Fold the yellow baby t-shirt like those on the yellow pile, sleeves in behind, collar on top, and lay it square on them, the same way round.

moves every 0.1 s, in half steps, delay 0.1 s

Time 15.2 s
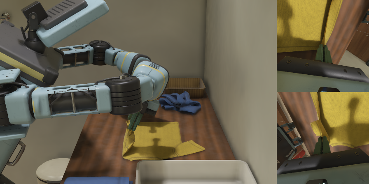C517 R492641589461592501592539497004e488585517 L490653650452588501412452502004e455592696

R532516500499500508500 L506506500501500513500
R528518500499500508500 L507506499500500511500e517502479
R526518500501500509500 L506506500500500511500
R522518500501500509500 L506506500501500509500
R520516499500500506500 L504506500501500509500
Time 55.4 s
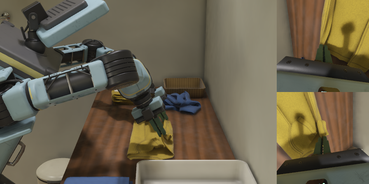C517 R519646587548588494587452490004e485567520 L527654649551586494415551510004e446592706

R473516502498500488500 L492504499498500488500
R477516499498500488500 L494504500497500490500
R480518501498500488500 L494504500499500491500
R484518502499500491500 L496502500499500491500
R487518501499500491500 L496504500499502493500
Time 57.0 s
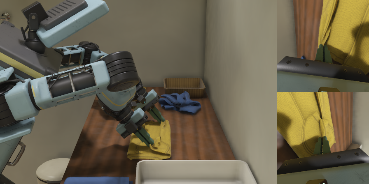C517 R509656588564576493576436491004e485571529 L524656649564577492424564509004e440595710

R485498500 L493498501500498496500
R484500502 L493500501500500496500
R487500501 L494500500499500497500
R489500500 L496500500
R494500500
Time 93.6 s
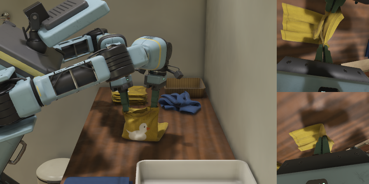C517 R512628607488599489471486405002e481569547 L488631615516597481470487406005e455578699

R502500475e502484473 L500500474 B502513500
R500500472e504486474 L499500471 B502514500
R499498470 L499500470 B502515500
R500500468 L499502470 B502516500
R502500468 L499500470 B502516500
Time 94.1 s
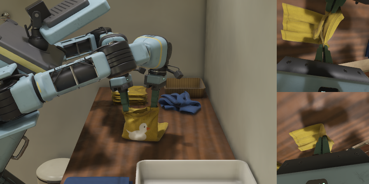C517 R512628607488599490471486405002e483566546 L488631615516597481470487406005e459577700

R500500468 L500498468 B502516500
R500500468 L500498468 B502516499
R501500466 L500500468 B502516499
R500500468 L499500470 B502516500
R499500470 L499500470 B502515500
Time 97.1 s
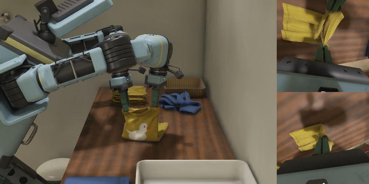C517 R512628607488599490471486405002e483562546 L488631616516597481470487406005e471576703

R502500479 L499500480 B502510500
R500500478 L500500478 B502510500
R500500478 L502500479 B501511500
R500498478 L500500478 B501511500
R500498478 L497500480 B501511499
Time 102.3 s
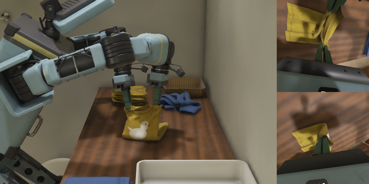C517 R514630616486597482471478407002e483562561 L490632624514595473470478407005e474579716

R508514533491500501500 L506512533490498503500
R507518535489500500500 L508516533490500503500
R507520535488500502500 L506518533488500502500e486522551
R506524533488500502500 L506520533488500502500e484522550
R507526531488500502500 L505522530490500503500e485524543
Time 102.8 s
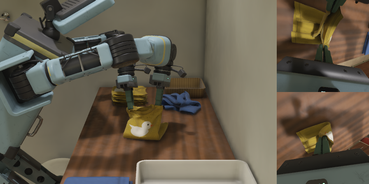C517 R517634625484595472471469410002e486566577 L492635633512592464472468410005e471585729

R508528529488500502500 L506524528490500503500e484528541
R506530528490500503500 L507526526488500502500e483530538
R505530526490498503500 L506526524488500502500e483528538
R504532521488498502500 L504526521490500503500
R504532517489500500500 L503526519490500503500
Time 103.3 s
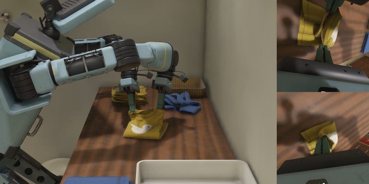C517 R519641633481591463473459413002e486573592 L494642640510588455472459413005e467593740

R505528515491500501500 L505524515490498503500
R503530514493500501500 L502524512490498503500
R502528512493500501500 L503522510493500501500
R503524508493498501500 L501522509493500501500
R502522505493498501500 L501520507493500501500
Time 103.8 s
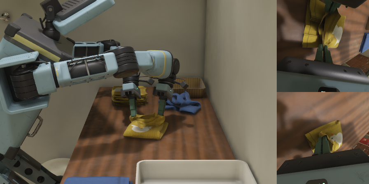C517 R520650637480587455473451417002e485582603 L495649644509585447474451417005e463600746

R500520504493500501500 L500516504495500502500
R500516504 L501512503496500500500
R501508503498500499500
R500502500
L500500500
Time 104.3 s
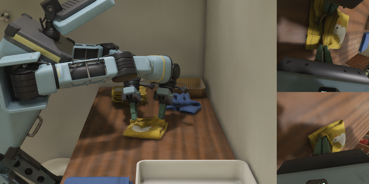C517 R520654638479585451474447419002e484587608 L495653646508582444474447419005e461604748

hold
hold
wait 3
R502502501497500501500 L500500504496500505500
R504504501497500503500 L501502507494502509500
R506504502 L503504510493502508500
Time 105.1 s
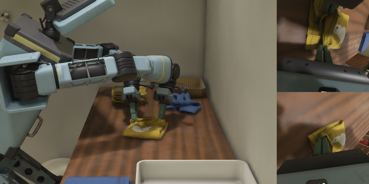C517 R520654638479585451474447419002e483587609 L495653646507582443475446420005e461604748

R506502500 L501504509493502506500
L501502507
hold
hold
hold
hold
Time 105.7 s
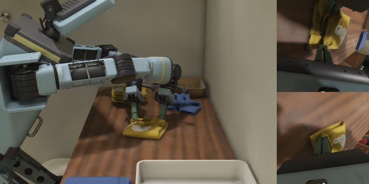C517 R521655638478584450475446420002e483589611 L496654648502579439476441422005e459606750

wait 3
R502500501500500500510 L499498502500500500507
R501498503500500500522 L501496503500502500519
R499494502 L501494503502502501500
R501492503503500499500 L501494503504502501500
R503496503510500497500 L502496505508502501500
R501500507512500496500 L503498508514502501500
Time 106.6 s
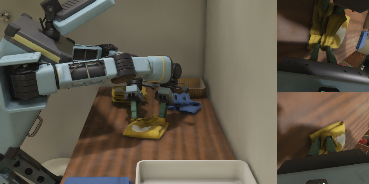C517 R521654639478584451475446419024e483588611 L496653648501580440476442422024e460605750

R503502510517500496500 L504502512520502499500e516468483
R503502514522500494500 L505504515525502497500
R507502516525500493500 L506504517527502496500
R505504519525500493500 L505506519529502497500
R506502522527500491500 L507504525528502494500
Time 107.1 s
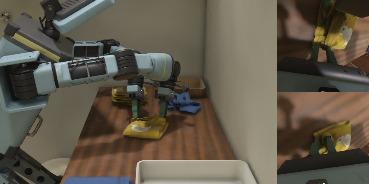C517 R522654642483592466472462412024e485583602 L497653652502590457473459413024e463598745

R507502525527500491500 L507502526527502496500
R508500523526502495500 L507500526529502497500
R506498522525502497500 L508498523527502496500
R506494517520500497500 L509494521523502496500
R505488515517500496500 L506488517519500495500
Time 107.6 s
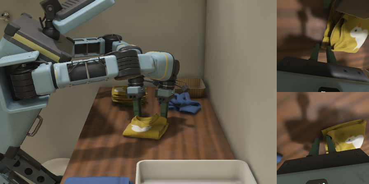C517 R524654648489599489470486406024e488581592 L499653658505598482471484406024e467591740

R504484512512500496500 L503486514515500495500
R501484507507500499500 L501484507510500497500
R501490503504500500500 L501490503505500498500
R500496500 L500496500503500499500
hold
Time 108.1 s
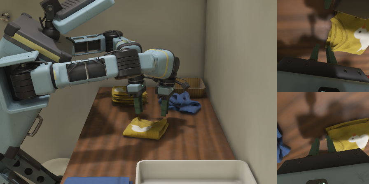C517 R525651650492600499470497405024e488580588 L500650661509599493470496405024e468586737

hold
hold
R497498492498494499509 L498498488499494502510
R494494483497488501520 L497494475499488502520
R493492475499486502500 L496492468502486501500e513488468
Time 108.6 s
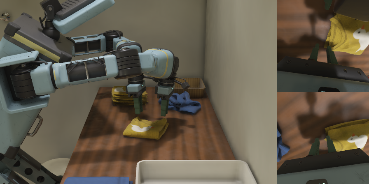C517 R524650649492600498473496404031e488579588 L500649660508599494473496404034e469586736

R491492475499486502516e503484477 L494494465502486501514e513490468
R491492475497486501500 L495496464502486501500e512492464
R491494475497486501506 L495496464500488500506
R490498472499490502500 L494498465500492500500
R490502472499494502504 L494500465499494502503
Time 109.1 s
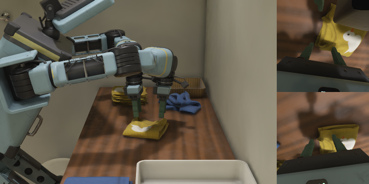C517 R522649643491599496485494401060e488576582 L498648650508600496485497401061e472584727

R490502472 L495502464
R490506472 L495508464
R492510477 L497512471
R494514483 L496514479
R496516490 L498514488
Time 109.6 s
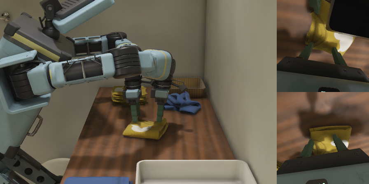C517 R519650636490599495487494401064e488575574 L497650641508600496487497401064e474586718

R500516496 L500516496
R500518500 L501516498
R499518502 L500516500
R500516500 L500516500
R500516500 L500516500
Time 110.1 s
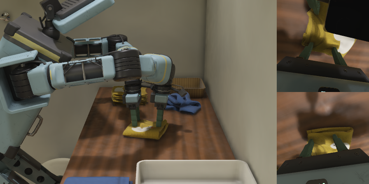C517 R518655635490599495487494401064e488577573 L497654640508600496487497401064e474588717

R500510500
hold
hold
hold
R500504500 L500504500
R500506500 L500506500
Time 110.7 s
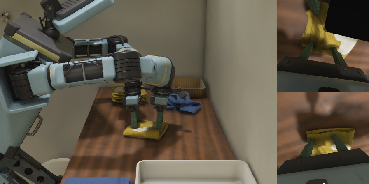C517 R518657635490599495487494401064e488578573 L497656640508600496487497401064e474590717

R498508499 L500508500
R498508499 L500508500
R499508497 L500508500
R501508498 L500506500
R500510500 L500506500
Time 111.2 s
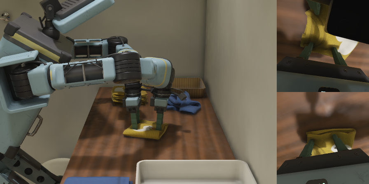C517 R518658634490599496487494401064e488579573 L497657640508600496487497401064e474590716

R498510499
R498508499 L500506500
hold
hold
hold
L500506500500500500500
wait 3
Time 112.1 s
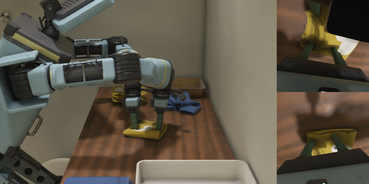C517 R518659635491599496487495401064e489580573 L497657640508600496487497401064e474591716

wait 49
R498508499500500500500
R498508499502500501500 L500506500502500501500
R498508499502500501495 L501508498504500500495
R498510499
hold
hold
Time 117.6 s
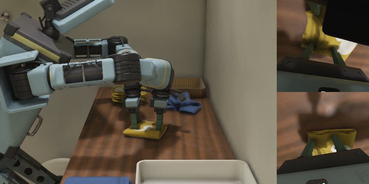C517 R518659635491600498487497401060e488580572 L497657640509600498487499401059e475590715

R499510497499500502494 L500508500499500502495
hold
hold
hold
R501510498497500501495 L500510500500500500494
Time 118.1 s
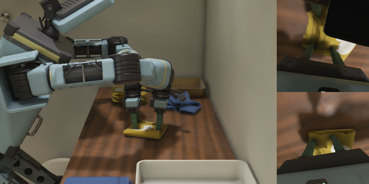C517 R518659635491600498487497401054e488580572 L497658640508600498487499401055e475590715

hold
L500508500
hold
R499510497500500500494 L500508500499500502495
hold
hold
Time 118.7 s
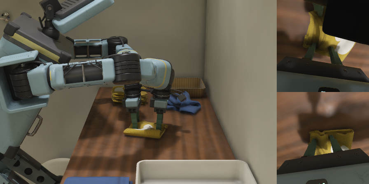C517 R518659635491600498487497401044e488580572 L497658640508600498487499401045e475590715

R501510498497500501500
R501510498497500501494 L500510500500500500494
R499510497
hold
L500508500
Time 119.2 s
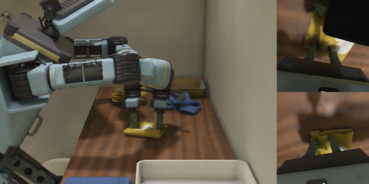C517 R518659635491600498487497401039e488580572 L497658640509600498487499401040e475591715

R499510497499500502495 L499508502500500500494
hold
hold
hold
R501510498497500501493 L500510500501500503494
hold
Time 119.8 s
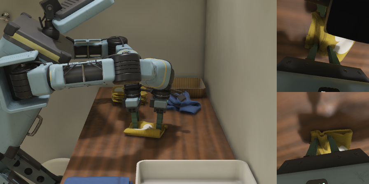C517 R518659635491600498487497401035e488580572 L497658640509600498487499401035e475590715

L500508500
hold
R499512497500500500494 L500510500500502500493
R499510497
R501510498499500502490
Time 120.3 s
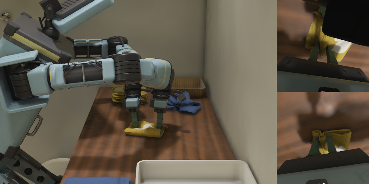C517 R518659635491600498487496401025e488580572 L497658640508600498487499401025e475591715

L499508502
L499508502500500500494
hold
L502510501
hold
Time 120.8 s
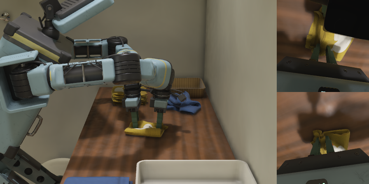C517 R518659635491600498487496401018e489580572 L497657640509600498487499401021e475590715

R501510498500498500491 L500508500501500503490
R501510498500498500491 L500508500501500503490
R501510498500500500493 L501510503500500500492
R500510500498500499493 L501510503500500500492
R500510500498500499494 L499510502502500501493
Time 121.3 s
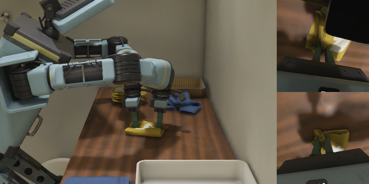C517 R518659634491600498487497401013e488580572 L497657640509600497487499401013e475591715

L500510500502500501494
L500510500499500502494
L500510500499500502494
hold
hold
hold
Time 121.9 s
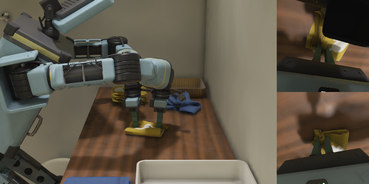C517 R518659635491600497487496401013e489580572 L497657640508600498487499401013e475591715

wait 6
R501506498 L499504502
R501500498 L499500502
R500494500 L500494500
R500488500 L500488500
R500482500 L500482500
R500476500 L500478500
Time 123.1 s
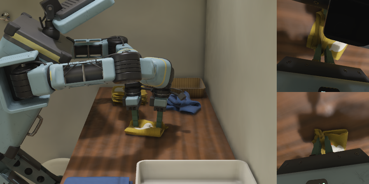C517 R518658634491600497487496401013e488579572 L497656640508600498487499401012e475590716

R500474500 L500474500
R500474500 L500474500
R500474500 L500476500
R500476500 L500476500
R500478500 L500478500
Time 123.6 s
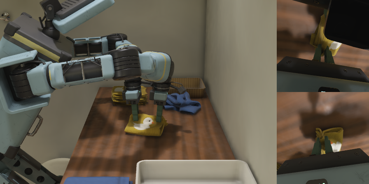C517 R518651634491600497487496401013e488575571 L497649640508600498487499401012e474587716

R500482500 L500480500
R500486500 L502486501
R500490500 L502490501
R500494500 L500494500
hold
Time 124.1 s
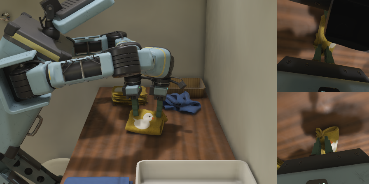C517 R518646634491600497487496401013e487573571 L497644640508600498487499401012e474584716

hold
hold
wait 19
R500494504500506500500 L501494507500504500500
R501486507500512500500 L505488515500510500500
R503482510500514500500 L507484520500514500500
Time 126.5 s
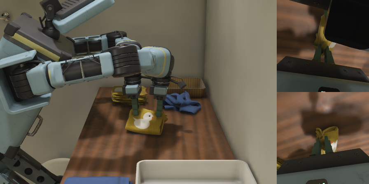C517 R518646635491600497485496401013e487573571 L497644640508600498485499401012e474584717

R503482510502516501500 L506482522500516500500
R503482510502518501500 L506482522500518500500
R503482510500518500500 L507480525501520498500
R502482512500520500500 L509480525503522499500
R501480513500522500500 L510480528500522500500e492488525
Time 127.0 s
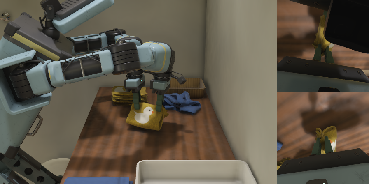C517 R519641637491600499471496404013e487571572 L499639646508600496470499405012e473582723

R503478514500524500500e497486514 L510480528500522500500e490486524
R501480513499524502500 L512480530500524500500
R502476516500526500500 L512478530500526500500
R500484515500528500500 L513484533502526501500
R500480517500528500500 L515480532500528500500
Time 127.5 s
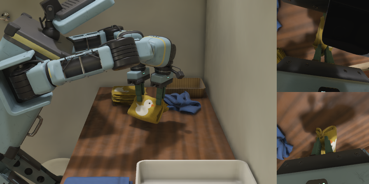C517 R519635641490600501450496413012e486567576 L502633654507600495450499413012e470580729

R500480517500528500500 L515480532500528500500
R501482520500528500500 L516482535500528500500
R501484520500530500500 L516482535500530500500
R498484521500530500500 L518484535500530500500
R498484521500530500500 L519486533501530498500
